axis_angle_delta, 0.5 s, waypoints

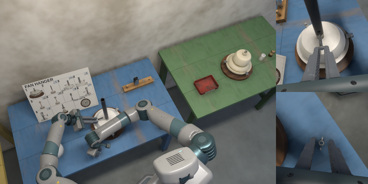R 527 100 18, 0 0 -100, -44 90 0, 32. L 665 -2 132, -24 -67 -70, -93 36 -3, 12. Base. Camera 36 244 1655, 34 -34 -88, -68 -73 2

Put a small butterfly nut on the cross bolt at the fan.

right position: 0.0 -0.1 -0.3; rotation: 0.50 -0.79 -0.36 0.1; gripper: 0.0
left position: 0.0 0.0 0.0; rotation: 1.00 -0.03 -0.05 0.1; gripper: 0.0
base: 0.0 0.0 0.0
